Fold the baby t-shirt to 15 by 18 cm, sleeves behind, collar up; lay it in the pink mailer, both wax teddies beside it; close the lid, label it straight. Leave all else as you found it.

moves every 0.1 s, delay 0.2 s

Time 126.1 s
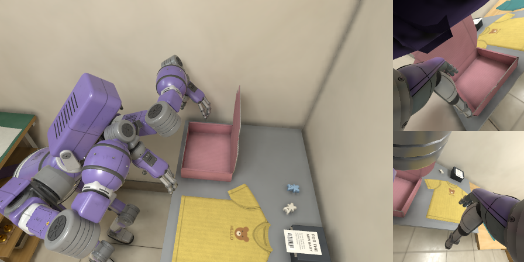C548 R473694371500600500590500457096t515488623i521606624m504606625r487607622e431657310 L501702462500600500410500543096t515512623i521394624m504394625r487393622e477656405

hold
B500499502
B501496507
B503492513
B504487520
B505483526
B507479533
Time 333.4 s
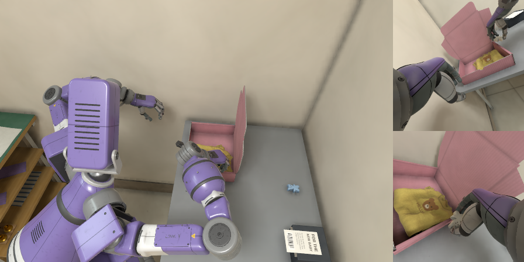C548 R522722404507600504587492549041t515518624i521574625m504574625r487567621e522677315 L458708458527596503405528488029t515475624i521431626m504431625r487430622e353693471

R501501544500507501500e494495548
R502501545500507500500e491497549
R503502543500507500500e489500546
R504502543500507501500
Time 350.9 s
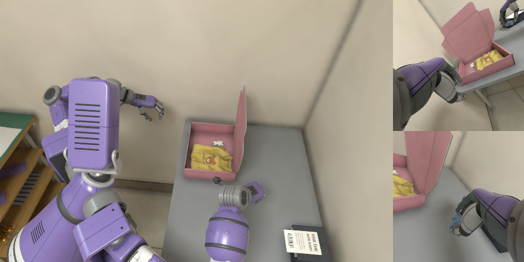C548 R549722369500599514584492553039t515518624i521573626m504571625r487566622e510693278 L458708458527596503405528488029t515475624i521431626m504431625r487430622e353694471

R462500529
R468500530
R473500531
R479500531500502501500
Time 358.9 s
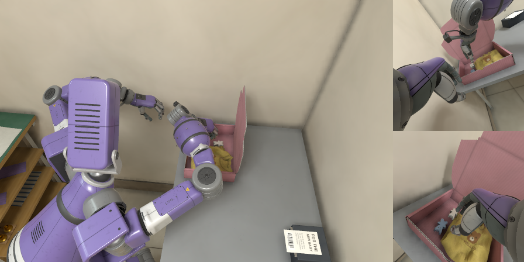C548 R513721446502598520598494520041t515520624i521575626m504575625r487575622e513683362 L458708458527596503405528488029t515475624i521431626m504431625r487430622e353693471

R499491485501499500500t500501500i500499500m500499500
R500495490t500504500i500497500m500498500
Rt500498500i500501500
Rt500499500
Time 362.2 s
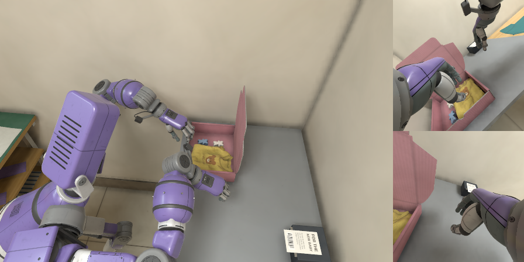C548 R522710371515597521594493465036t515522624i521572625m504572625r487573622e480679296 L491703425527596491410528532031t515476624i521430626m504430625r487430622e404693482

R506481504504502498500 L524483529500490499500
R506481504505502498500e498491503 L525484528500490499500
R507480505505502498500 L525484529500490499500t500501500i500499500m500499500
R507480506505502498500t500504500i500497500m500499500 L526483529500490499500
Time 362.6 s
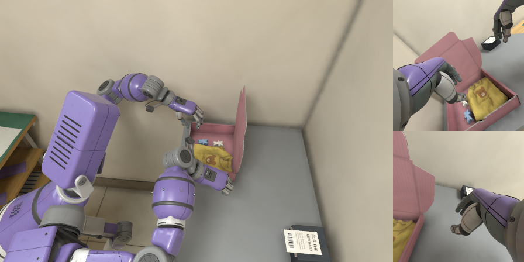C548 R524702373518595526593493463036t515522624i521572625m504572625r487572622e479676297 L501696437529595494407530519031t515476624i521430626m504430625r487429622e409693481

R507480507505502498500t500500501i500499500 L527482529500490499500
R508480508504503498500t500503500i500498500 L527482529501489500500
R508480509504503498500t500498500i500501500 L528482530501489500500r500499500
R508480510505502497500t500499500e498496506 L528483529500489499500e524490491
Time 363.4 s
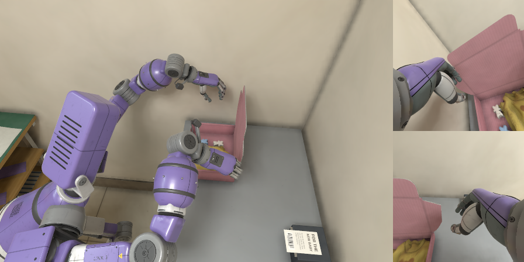C548 R531684380526589538589493456035t515522624i521571625m504571625r487572622e478670304 L525681463530595502405531490033t515477624i521429626m504429625r487428622e429688476

R515491512504503499500 L531497512501492500500
R518493514504503500500 L533499510501494500500
R520494515503502500500 L535500508501495500500
R518496515503502500500 L531500506501496500500
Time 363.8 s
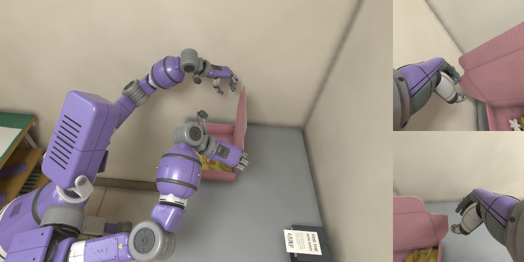C548 R537679385530586542587494451035t515522624i521572625m504571625r487572622e477668311 L538678471529595507407530477033t515477624i521429626m504429625r487428622e441683469

R514498513503503500500e495495521 L523500504502496500500
R508501512e495494516 L513502502
R503505510e497496510 L506505501
R500512509500500500500e499499504 L502511501
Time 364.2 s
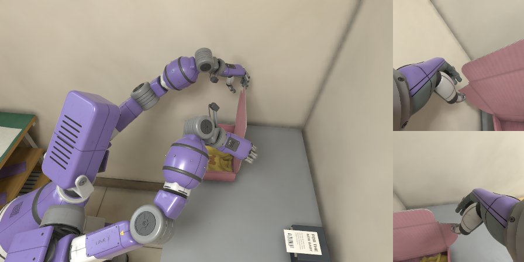C548 R545677391530584545585497448035t515522624i521572625m504571625r487572622e476667321 L550678474527596510409529471033t515477624i521429626m504429625r487428622e452679460

R500517508e500500502 L501516500
R500520506e502503500 L501518500
R500520505 L501518500
R499516503 L500514500
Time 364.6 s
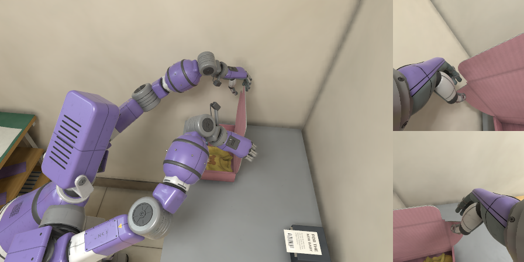C548 R545682395531584545585497447035t515522624i521572625m504571625r487572622e475666323 L552682474527596511409530471033t515477624i521429626m504429625r487428622e452681460

R499513502 L500510500
L500505500
R500502500
hold
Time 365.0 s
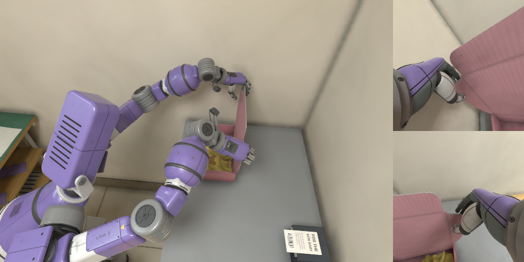C548 R545689397531584545585497447035t515522624i521572625m504571625r487572622e476669323 L552689474528595511409530470033t515477624i521429626m504429625r487428622e451685462

hold
R500500500500501500500t500502500i500499500r500497500 L500500500499499500500t501497500i500502500m500501500r500503500
R500500500500502500500t500506499i500497500m500499500r500494500 L499500500499497500500t501493499i499505499m500502500r500505500
R499499500500502500500t500502500i500498500m500498500r500498500 L499500500499497500500t500496500i500505500m500505500
R499499500500502500500t500505500i500495500m500496500r500495500 L499499500499497500500t500497499i500503499m500501499r500506500
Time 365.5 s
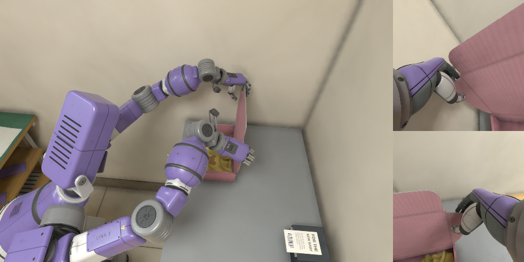C548 R545689397531584545585497447035t515522624i521571625m504571625r487572622e476669323 L552689474527596511409529470032t515477624i521429626m504429625r487429622e450685462

R498500501500502500500i500495500m500496500r500496500 L499499500499497501500t500493498i500504499m500502499
R498500501500502500500t500504500i500495500m500496500r500495500 L498500500499497501500t501492498i500505499m500502499r500505500
R498500501500503500500t500504500i500495500m500496500r500496500 L498500500499495501500t501489498i500506499m500504500r501503499
R498500500500505500500t500504500i500495500m500496500r500495500 L498500500499494500500t500496500i500503500m500502500r501503499
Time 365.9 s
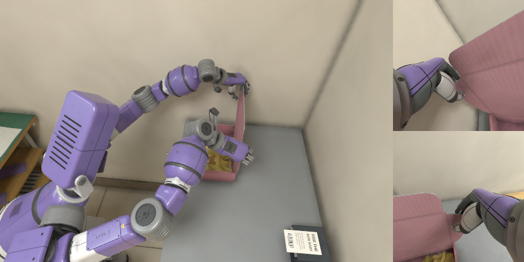C548 R545689397532584544583497444025t515527624i521567625m504568625r487566622e476669324 L552689474527596510411529465022t515471623i521435625m504432625r487435622e451685462

R496500501500506500500t500504500i500495500m500496500 L497500499498493501500t500496499i500502499m500502500r500503499
R495500502500506500500t500499500i500495500m500496500r500500499 L496500500498491501500t500502500i500499500m500499500r500501500
R495500502500506500500t500499500m500496500r500501499 L496500499498491501500m500501500
R495500502501506501500i500497500m500495500 L496500499498491501500t500501501i500500501m500502500r500501500e500496498
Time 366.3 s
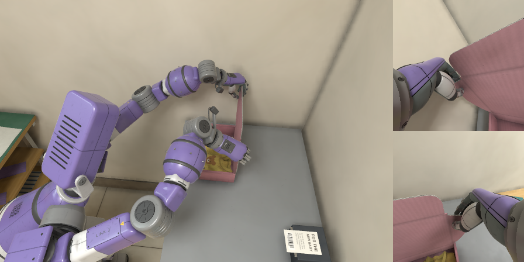C548 R544689397535584542579497439017t515531625i521561626m504563625r487562622e475668326 L550689474525596510414527457010t516463622i521440624m504435624r488437622e451685462

R495500502501507501500i500498500m500495500 L496500499498491501500t500500501i500500501m500502500e499494498
R495500503500507500500t501505499i500498499m500501500 L496500499498491501500e500496498
R496501503500507500500t502511497i499495498m500501499 L496500499497491501500t500498500i500501500
R496500503501507500500t502516495i499493497m500500498 L496500499496491500500t501497499i500502499m500503499r500501500
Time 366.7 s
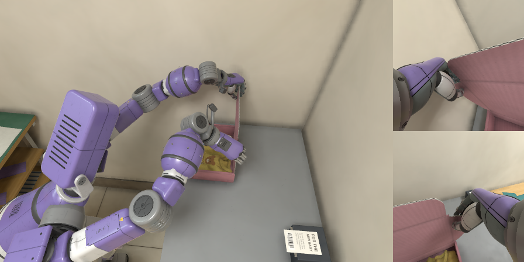C548 R542689398538583540573499432013t514529625i521557626m504558625r487564622e474668329 L549689474522597511420525445012t515465623i521439625m504435625r487438622e451683461

R497500502501507500500m500498499 L496500498496491499500t501495498i500503499
R496500503500508500500 L496500498496491499500t501497499i500501500r500501500
R497500503500508500500m500498500 L497500498497491499500t501499500i500499500r500501500
R497500503501508500500t503509498m500497499 L497500498497491499500t502499500i500499500r500501500
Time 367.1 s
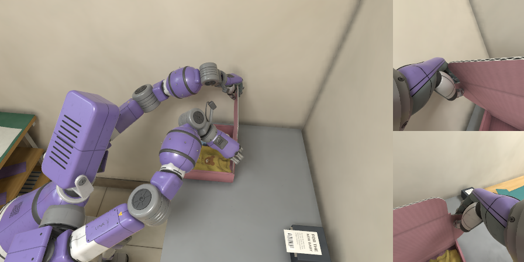C548 R540689399542583536566499425004t513535623i520550623m504558624r487567622e472667334 L547689473521597509428521434011t515464623i521441624m504434625r487439622e452682460

R497500503501508500500 L497500498496491499500t503497499i500501499r500502499
R497500504501507500500t504509498i500498500r501494498 L497500498496491499500t503495498m500506498
R498500504501505500500m500496499 L498500498t503494498i500503499
Ri500497499m500495498 Lm500508498
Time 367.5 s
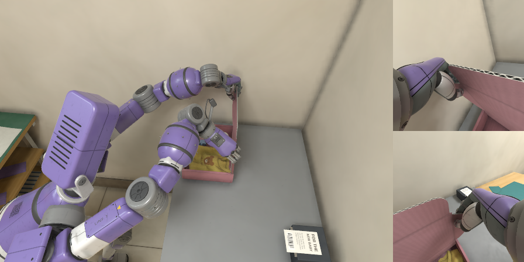C548 R539689400546583531557499418003t512537623i520550623m504559625r487569623e470668340 L545689473522597507438519424012t514463623i521441624m504433626r487440621e453682459

Rt505509498 Lt504495499
Ri500497499m501494498r500494498 Li500501500m500509497
Rr500495498 Lm500510497
Rt505509497 Lt505495499i500501500
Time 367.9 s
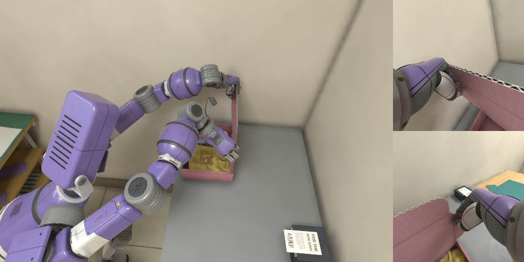C548 R539689400547583530554500416002t513537623i520550623m504559625r487569622e468668343 L545689472522597506442518421009t514462622i521444623m504432626r487441621e453682459

hold
R500500500t506511496i500495498m500494497 Lt505491497i499503499m500511496
R500500498t506513496i499494498m500493497 L500500496t506481492i499509497m500514495r501502500
R499500496t506514495i499494497 L500500494t507476488i499511495m500516494r501503499
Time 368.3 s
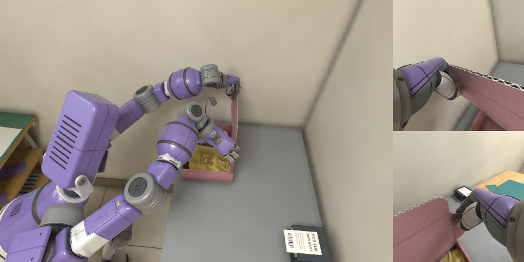C548 R539689400547583530554500416002t513538623i521550624m505558625r487569622e468668343 L545689472522597506442518421008t514461622i521445623m504433626r487441621e453682459

R499500495t506515495i499493497m500492497 L500500493t507476488i500511495m500517493
R499500495 L500500492t507476488i500511495m501518493r500503499
R500500494 L500500492r500502500
R500500495t505511497i500495498m500495498r500497499 L500500493t506479490i499510496r500501500
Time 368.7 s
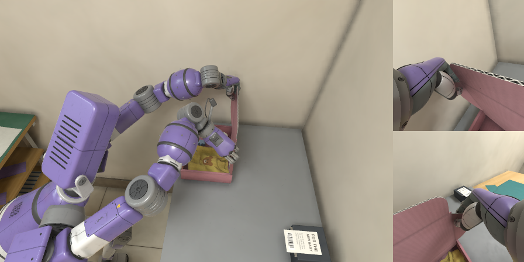C548 R538689399547583530554500416001t513538623i520549623m504558625r487568621e470668340 L545689471522597506442518421003t514459622i520447622m504434626r488443620e454682459

R500500496500497500500t502504499i500498499m500498499r500499500e503496490 L500500496500503500500t506483493i499507498m500512496
R500500497499494499500t500499500i500501500m500501500r500501500e504496486 L500500499501506499500t504489496i499504498m499509497
R499501498499493498500r500501500 L500500501501508499500t501496499i500502499m500503499
R499501498499493498500t501501500i500499500m500499500r500499500 L500500502501509499500t500499500i500500499m500500499
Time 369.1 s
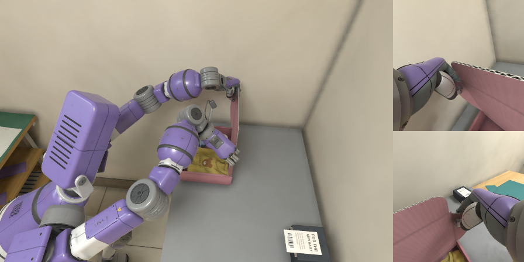C548 R538689397547583531555500417002t513537623i520549624m504558625r487568622e471667337 L545689469522597506440518422002t515459622i521448623m505435626r488444620e453682459

R500501497499493498500t501500500i499500500m500500499r500499500 L500500503502508499500t500499500i500499500m501499500r500499500
R501501497499493498500t501499500i500502500m500502500r500502500 L500500503502508498500t500500499i500498500m500499500r500498500
R501500497499491498500t501492500i500515501m500509500r500507499 L501500504502511499500t500501499i500498500m500498500r500497500
R500500497499489499500t501496500i501510501m500503500r500504499 L501500504503513500500r500497500
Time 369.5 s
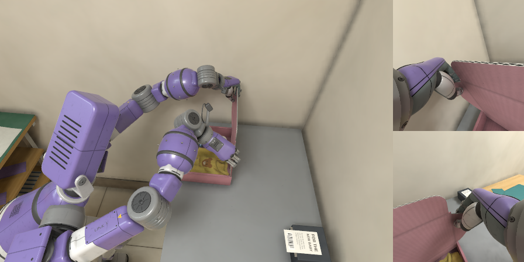C548 R538689396546582535564496423005t513535624i520550624m504559625r487569622e473666330 L545689469524597505431521430006t514461623i522447623m505434626r488444620e451684462

R500500496499488500500t501492500i500512501m500506500r500506500 L500500503504514501500t501508500i500494501m500496499r500492501
R501500496499489500500t501497500i500505500m500501500r500501500 L500500501503514501500t501507501m499498499r500494501
R501500497500491500500i500504500r501500500e502498485 L501500501502512500500i500495501m499501499r500495501
R500500499500494500500t501503500i501499500m500497500r501497500 L500500501502508500500t500503502i499496502m499503500r500499501
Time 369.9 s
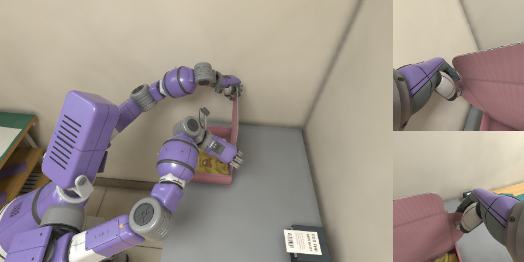C548 R538689395542581540575494434019t514529624i521562625m504564625r487575621e476667322 L545689470525597505420524445011t514463622i522444623m505431626r488440620e448685464

Rt501507499i500497500m500498500r500492500 L499500501t500501502m500505500
R499500500t501500501i500500501r500499500 Lt500499501i500498501m500499500r500502500
Rt500502501i500497501m500497500r500495500 Lt501488497i500505498m500502499
R499500500500501500500t500501501i500496500m500495500r500492500 Lt502482494i500509497m500504498r500501500
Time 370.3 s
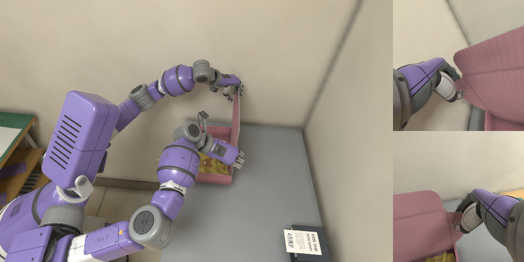C548 R538689394538582543581494441019t515530624i521564625m504564625r488573621e476667318 L545689471525597504414525456020t515470624i521437625m504432625r488436622e447686466

R499500500500502500500t500504500i500494500r500488500 L499500500500499500500t503473489i499515495m500509497r500503500
R499500501t500505500i500494500m500495500r500495500 L499500500500498500500
R498500501500502500500t500505500r500502500 L498500499500497500500t502488494i499508497r500503500
R498500501500503500500t500503499i500497499m500499500r500499500 L498500499500497500500t502488495i500508497m500507498e498497502
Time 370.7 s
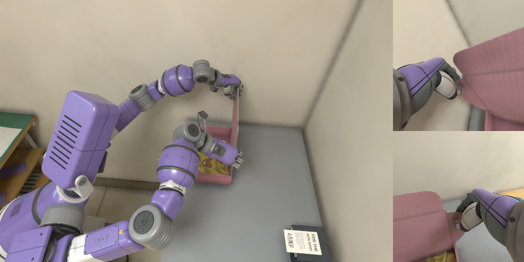C548 R538689394539582543580494440013t515532625i521560625m504560625r487565622e476667318 L545689471525597504414525456002t516456620i521443623m504434624r487438621e447686466

R498500501500503500500t501515495i500491496m500495498r500498499 L498500500500497500500t503487494i500510496
R498500501500503500500t503526488i499484493m500491496r500496499 L498500500500497500500t503484493i500511496m500508498
Rt505532484i499482492m501488495r501494498 Lt504481490i499512495m501509497
R500499500t505529485i499485493 Lt504480490
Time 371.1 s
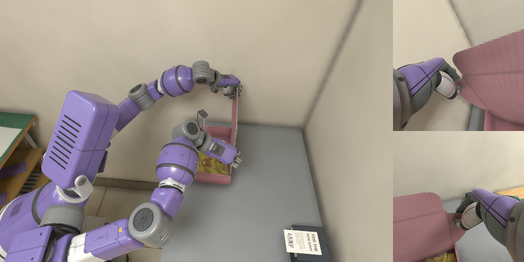C548 R537689394540582542578494437004t515537624i521554624m504558625r487564622e476666319 L544689471525597505416525452001t515456620i521444623m504435624r487440622e446685466

Rm501489495 Lt504479489i499515494m501511496r500502500
hold
Ri502485493 Lr500502500
Lt504478489r500502500
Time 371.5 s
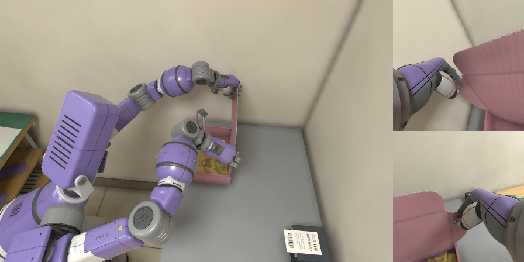C548 R537689395541582541577494436000t513540623i517551624m505555625r488562621e476666320 L544689470525597506416525451000t515455621i521445624m505436625r487441622e446685466

Rt507531483i501483491m500489494r500495499 Lt504475487i498517493m500511496
R499500500501503500500t507533482i497483491m500488494 L500501500499497501500t505473484i498518491m500512495
R499500500501505500500t507533481m500488493r500495498 L500500500498493501500t505472484i499520491m500513495r500501500
R499500501501508501500i498482490r500495498 L500500501497489501500i500520490m500513495r500501500
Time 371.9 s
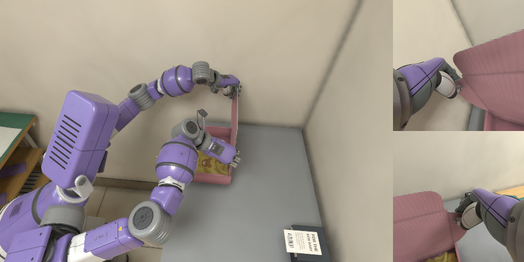C548 R537689395541581541577494436000t514540623i522550624m505555625r488562621e476666320 L544689470525597506417525451000t515455621i519444624m505437625r487444622e446685466

R499500501501511501500 L500500500497487501500
R498500501501512501500 L500500500497486502500t507471483m500514495r500501500
R498500501501511501500 L500500500497485502500
R499500502502511501500 L500500500496485501500
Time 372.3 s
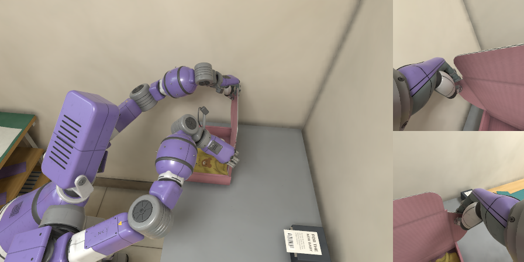C548 R536689395545581537568495427000t513540623i521550624m504555625r487562621e475666325 L544689470523597505425521437000t514455621i521446624m505436625r487444622e449684464

R499500502502511501500 L499501500496487501500
R498500502501508501500 L499501500497489501500
R498500501500506501500t509533481 L499501500497491501500
R499500501500505501500 L499501499497492500500
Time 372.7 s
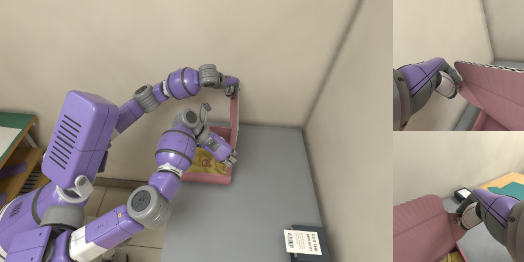C548 R536689395549581531557498418000t513540623i520550623m504556625r487562621e473666332 L543689470520598505438516423000t513455621i521446624m505436626r487445622e453682460

R499500502501505501500 L498501499497492500500t510470482i499517491m500516493
R498500502501505501500 L498501499497492500500
R498500503500505501500 L498501498497493500500
R499500503 L498501498498495500500
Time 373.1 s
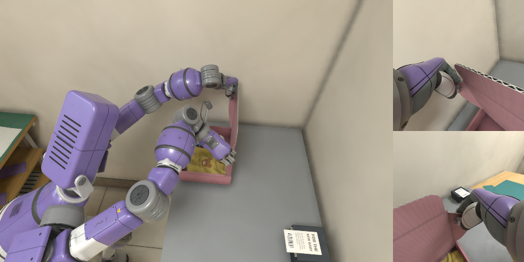C548 R535689396550582528551498414000t513540623i520550623m504556625r487562621e471667336 L543689470519598503448513416000t513455621i520447624m505436626r487445622e455682458

R499500503t510533482m501487493 L498501498
R498500502 L498500497t511470482
R498500503 L498500497
R498500503 L498500497
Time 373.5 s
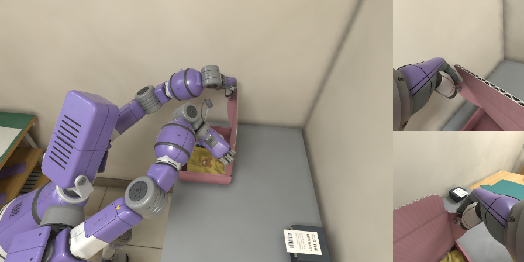C548 R535689396551582526548498412000t513541623i520551624m505556625r487562621e470667339 L542689469519598503453512413000t513455621i520446624m505436625r487445622e455681457

R498500503 L498500496t511472483i500520490m499516493
R498501503
L499500497
hold
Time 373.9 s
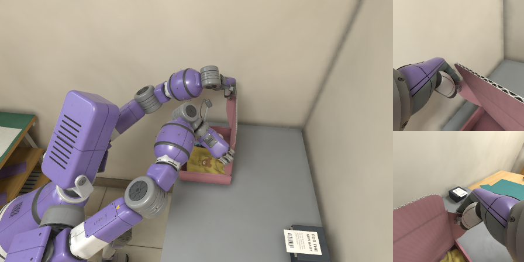C548 R534689397551582526548498412000t514541623i520551624m505556625r487562621e470667339 L541689469519598503453512412000t514454621i519445624m504436625r487445622e455682458

R499500503
hold
Rt510532482i499480489 Lt512472483m501514494
hold
R499501503501500501500 L500500497498500500500
R499501504 L500500497497499501500
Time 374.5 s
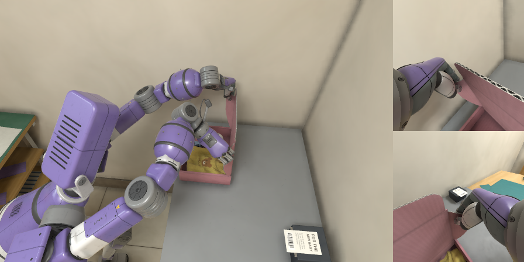C548 R534689397551582526547498412000t514541623i520551624m505556625r487561621e470667339 L540689469519598503453512412000t514454621i519444624m503437625r487446621e454682458

R498501505 L499500497496498501500
R498501506502499500500 L498500497495497501500
R498501506502499501500 L498500497494497501500t512472483i501522489r500498501e502495497
R498501506502499501500 L499500496494497500500
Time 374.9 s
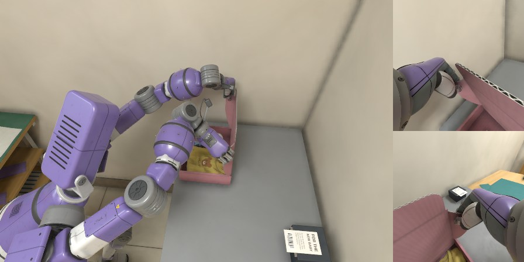C548 R534689397550582526547499412000t515541623i520551624m505555625r487560621e469667340 L540689469519598500455509411000t514454621i519444624m503437625r487446621e455681457

R498501507502499501500 L499500495494497500500
R498501507t510531483i499478488 L499500495494497500500
R499502507502499501500 L500501495494497500500i499524488r499495502
R499502507 L500501495494497500500
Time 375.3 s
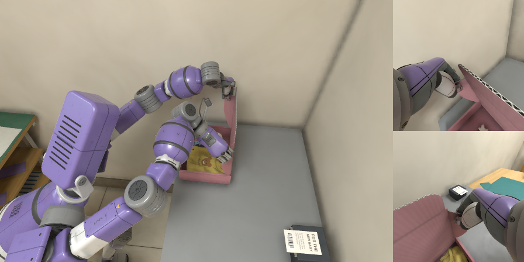C548 R533689398550582528547502412000t515541623i520552624m505555624r487559620e469667340 L539689468518598494461502408000t516454621i520443625m504437625r488448621e455680457

R499502507 L500501494494497500500
R499502507501499501500 L501501494495498500500
R499501506 L501501495496499500500t506473484i498526487m501510496
L501501495497500500500
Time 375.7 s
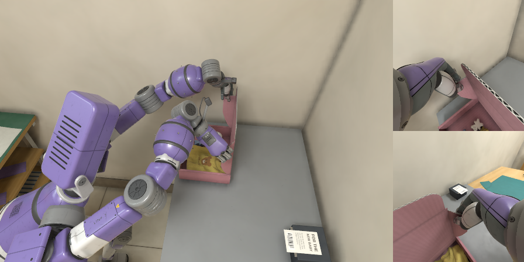C548 R533689399549582529547503412000t516541623i520552624m505555624r488558620e469667341 L538689467519598488467495406000t518454621i522442625m504440624r487448621e456679455

R499502505501498500500
L501501496498501500500
Lt505474484i499528486m500508497
hold
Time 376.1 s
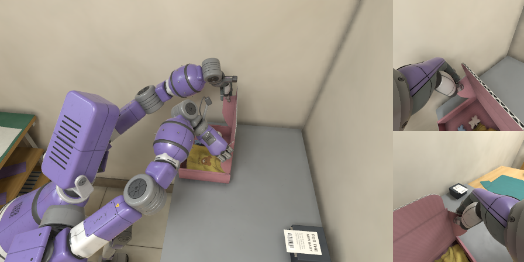C548 R533689400549582530547504412000t516541623i520552624m505555624r488558620e469667341 L538689467519597485469491405000t519453621i520441625m504441623r487448621e457679455

L502501497500502500500
R500501505i499477487 L502501497500504500500
L502501496500507500500t504473484r500495502
R500501506 L501501496501510500500
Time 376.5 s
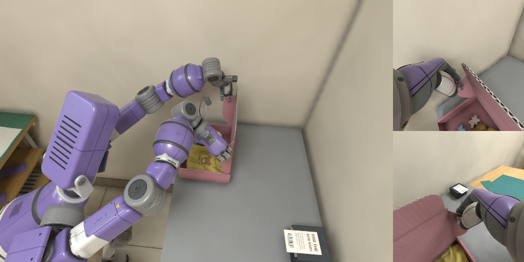C548 R533689400549582530547504412000t516541623i520552624m505554624r488558620e469667341 L538689467518597485468491406000t519453621i521442625m504441623r487447621e457679455

R500502506 L501501497502513499500t503473483m500504498r501501499
R500502507t508530483r500500501 L501501497502515499500
L502501496501515500500
R499501507 L502501495501515500500i498529485m500501500
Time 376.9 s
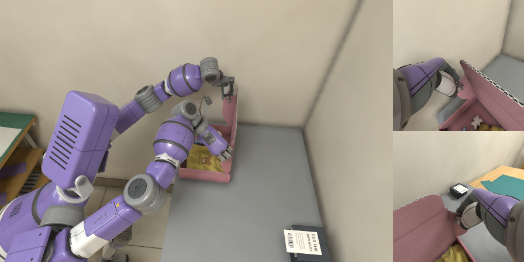C548 R533689400549582530547504412000t516541623i520552624m505554624r488557620e469667342 L538689467517597485456494410000t519454621i521441625m504444623r487444622e455680457

R499501507t508530484r500497499 L502501495502515500500
R499501508 L501501495502514500500t500473484i499528486
R500502507 L501501494501512500500t499475485i498527486m501504498e494499505
R500502507i499475486m500490495r500498500 L501501494501510500500e495500504
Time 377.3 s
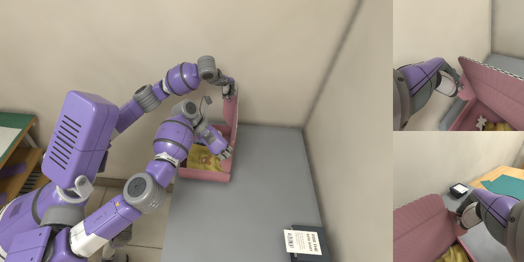C548 R533689401549582530547504412000t516541623i520553624m505554624r488556620e468667343 L538689467514598486440497420000t521454621i521440626m504445622r488445621e453681459

L501501495500508500500t498476486i499530485
Li499529487
Rr501498500
Lt496476486i499531485m500501500
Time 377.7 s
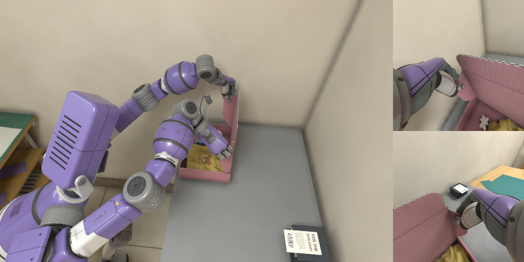C548 R533689401549582530547504412000t516541623i520553624m505553624r488554620e468668343 L538689467512598486433498426000t522453621i521439625m505448621r488445621e452681460

hold
Rt507530484r500498499 L501501495500503500500
R499502506 L501501495500505500500
R499501507 L501501495500507500500t495476486i499530486
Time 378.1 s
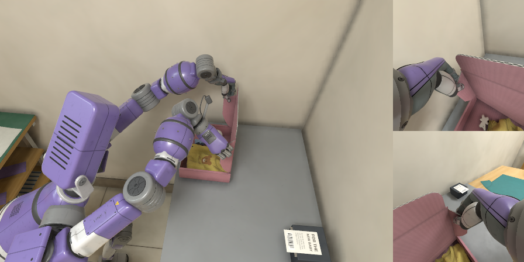C548 R533689401549582530547504412000t516541623i520553624m505553624r488553620e468668343 L538688467512598486432498426000t521453621i520439625m505448621r488445621e452681461

R499501508 L501501495501509500500
R500501509 L501501494501511500500
R500502510t506530484i499474485m499492496r500499500 L501501493501513500500
R499502510 L502501493501513500500t493477486i499530485m500501499
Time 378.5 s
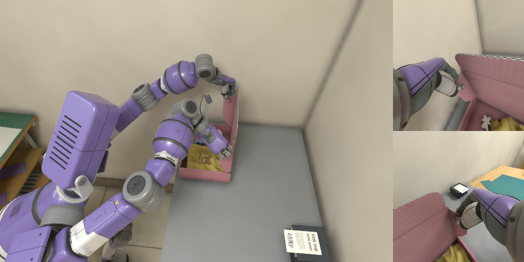C548 R533689402549582530547504412000t517541623i520553624m505553623r488552619e467668344 L538688467512598487427500432000t521453621i520438626m505448621r488445621e451682461

R499502510i499474486m499494497 L501501493501512500500
R499502510 L501501493501511500500
Rt504529484m501496498r500499500 L501501493501510500500t491478487
R498502509t503533480i499478489m501493496 L501501493500508500500
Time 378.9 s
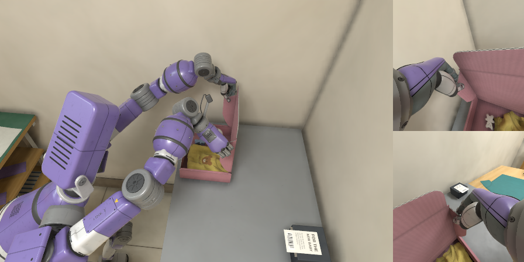C548 R534689403549582529546504411000t517541623i520555625m503552623r488551620e466668346 L538688467510599488419501442000t522453621i519438626m505449620r488445621e450682462

hold
Lt490478487
hold
Lt489478487
